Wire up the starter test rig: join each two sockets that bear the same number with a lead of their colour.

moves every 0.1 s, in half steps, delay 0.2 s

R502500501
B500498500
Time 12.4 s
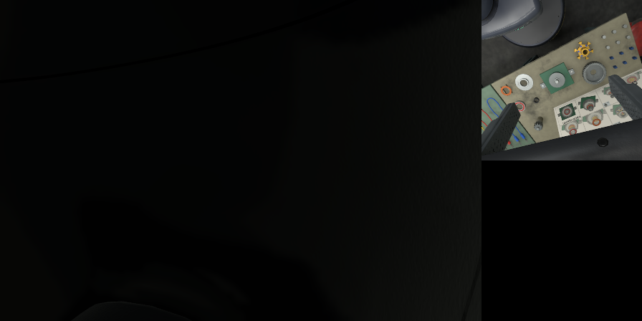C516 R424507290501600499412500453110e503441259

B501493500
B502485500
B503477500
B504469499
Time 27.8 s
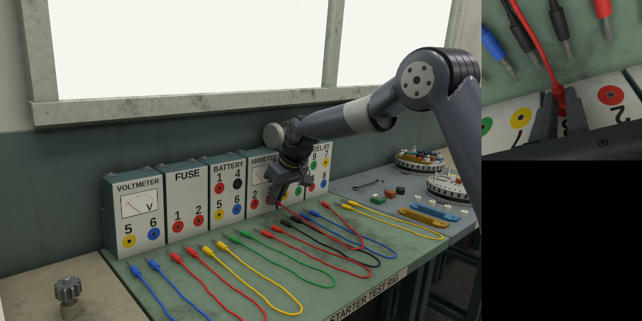C516 R527599483477593530422500438012e580508399

R497498505
R503498497
R505498495
R505498495
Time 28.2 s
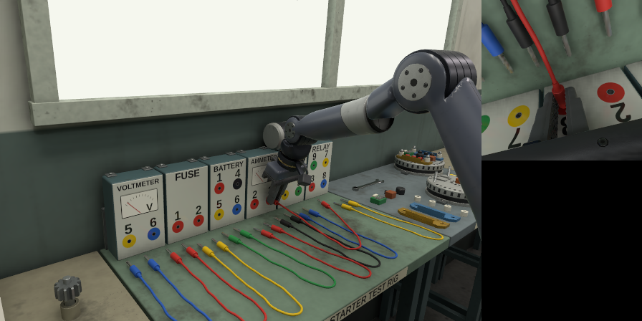C516 R527599484476592530422500438012e580509399

hold
hold
R505498495500502500512
hold
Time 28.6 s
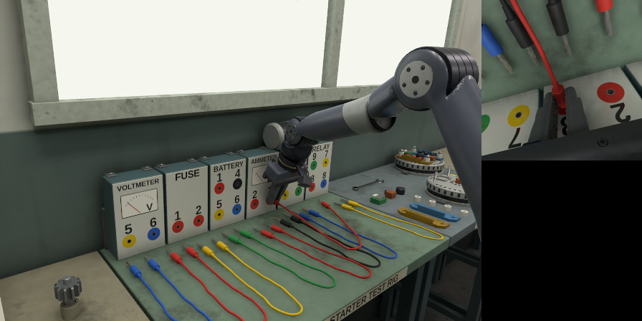C516 R527599484475592531422500438012e580508399

R503496497500500502500
hold
hold
hold
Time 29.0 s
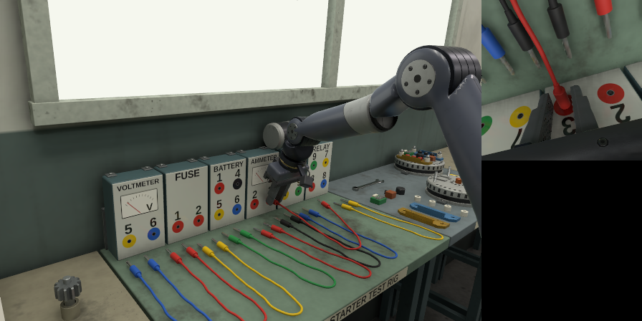C516 R527598483475592531421500438024e581507398

R506488492
R517476487
R541468492500506500500
R569468503500514500500
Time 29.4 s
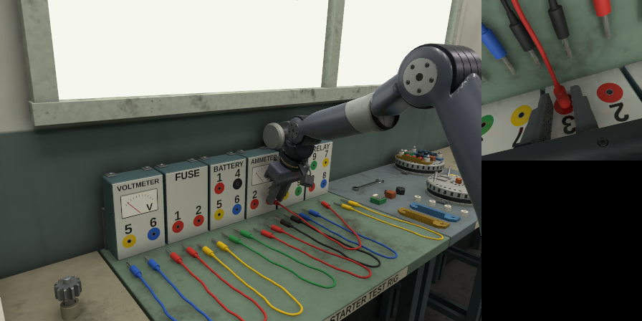C516 R528597482475592531421500438024e581507397

R585480520502518501500
R591496533502518501500
R594504538500520500500
R592504539500520500500
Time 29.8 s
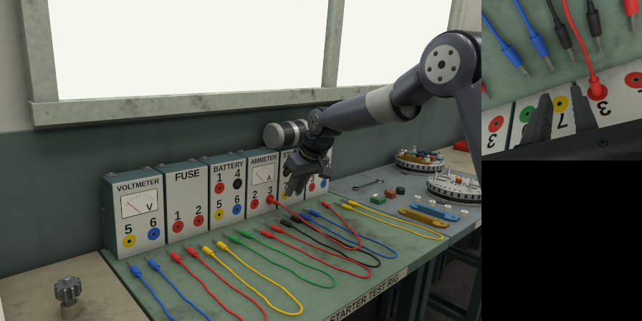C516 R543592485478591535416500446024e587502394

R585504536502520501500
R576504533502518501500
R555502521502512500500
R536500514502506500500
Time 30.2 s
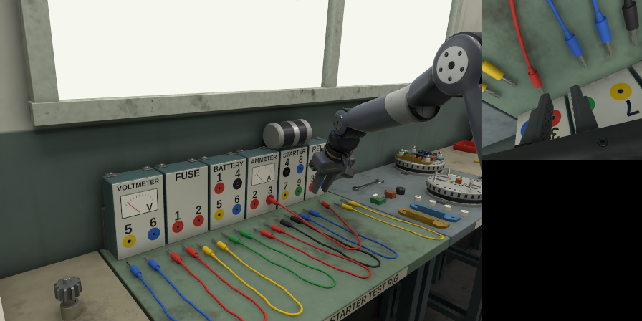C516 R562593493482591538409499459024e594502397

R518498506
R507498502500502500500
hold
hold
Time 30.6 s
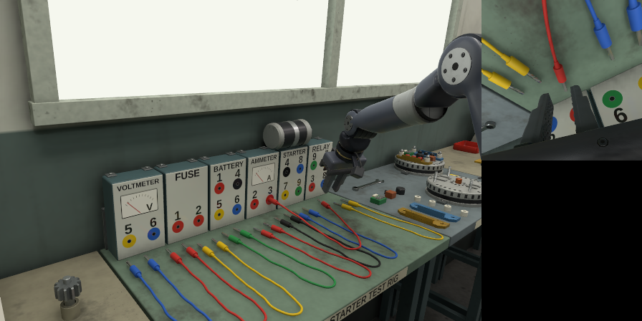C516 R569594496484590539407500463024e597503399

hold
hold
R501512496
R500528494500502500500
R498540500500504500500
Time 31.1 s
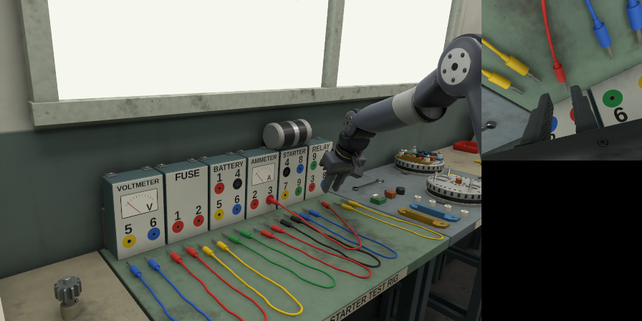C516 R569594496484591540407500464024e597503399

R494546510
R495544512500502500500
R497532511
R498516507
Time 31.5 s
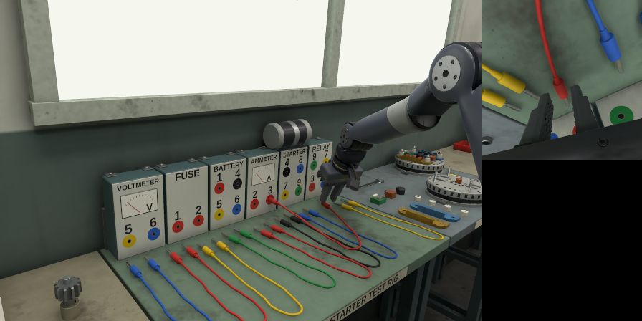C516 R568603497485591540406500466024e596506402

R499508504
hold
hold
R502498500500500500476
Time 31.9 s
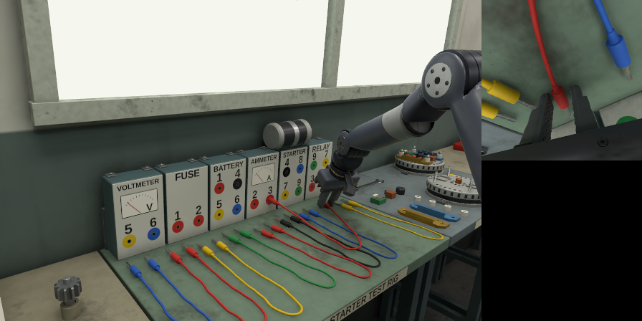C516 R567607498485591540406500466024e595508405

hold
hold
hold
hold
hold
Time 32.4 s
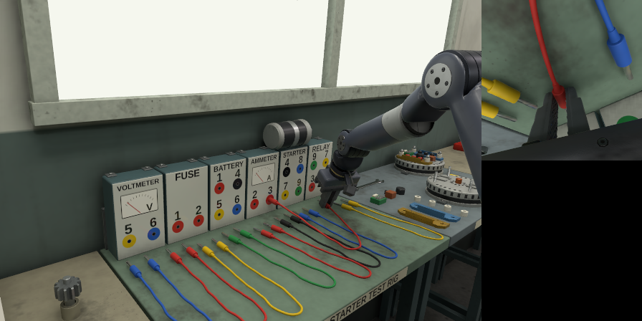C516 R567607499485591540406500466012e595509405

R501484498500498500500
R501472498500494500500
R502468500500482500500
R502474501500470498500
